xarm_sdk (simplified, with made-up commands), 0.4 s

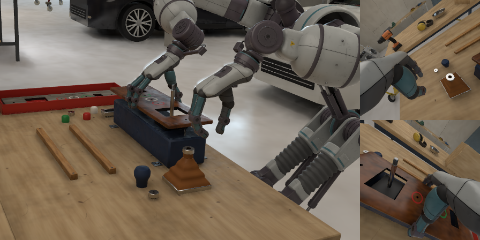R 673 156 130, 0 3 -100, 98 18 1, 119, tips 21 -21 146, 30 143 144, 6 143 146. L 654 596 197, 0 0 -100, -98 -19 0, 32, tips 22 -32 153, 30 -84 155, 5 -84 154. Base. Camera 1107 1713 606, -30 -90 -31, -95 30 6
right.set_servo_cartesian([673.1, 155.6, 130.1, 179.5, -1.6, 100.6])
right.set_gripper_position(850)
right.move_thumb(21.5, -20.9, 146.4)
right.move_index(30.3, 143.1, 144.1)
right.move_middle(6.3, 143.4, 145.5)
left.set_servo_cartesian([653.8, 596.2, 197.5, -179.8, 0.1, -79.2])
left.set_gripper_position(232)
left.move_thumb(21.5, -31.5, 153.0)
left.move_index(30.3, -84.4, 154.6)
left.move_middle(5.4, -84.4, 154.0)
base.move(0.0, 0.0, 0.0)

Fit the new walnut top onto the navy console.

right.set_servo_cartesian([673.4, 155.9, 123.1, 178.9, -0.8, 100.4])
right.move_thumb(21.4, 17.1, 153.4)
right.move_index(29.6, 118.2, 151.0)
right.move_middle(6.7, 127.5, 148.9)
left.set_servo_cartesian([653.3, 596.3, 197.7, -179.8, 0.1, -79.2])
left.set_gripper_position(234)
left.move_thumb(21.7, -31.6, 153.0)
left.move_middle(5.4, -85.0, 154.1)
base.move(-0.1, 0.0, 0.0)
